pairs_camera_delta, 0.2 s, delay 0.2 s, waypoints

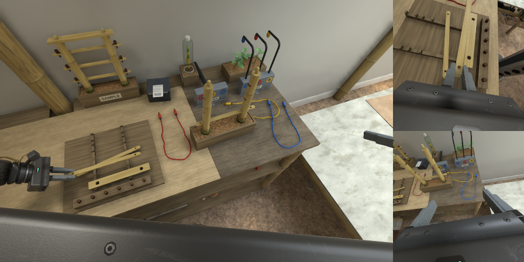R 481 -9 477, -32 -28 91, 92 -34 22, 110. L -478 166 724, 65 20 73, 33 80 -51, 16. Base. Head 5 57. Camera 795, 0 -54 -84

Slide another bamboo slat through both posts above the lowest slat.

R: position x=-1 y=-1 z=+1 rotation rx=-0.1 ry=-0.3 rz=+0.2 | L: position x=+7 y=-5 z=-3 rotation rx=-0.3 ry=+0.3 rz=-0.4 grip=-16 | base forward=+0 left=+0 turn_left=+0.0 | head pan=+0.3 tilt=-0.4
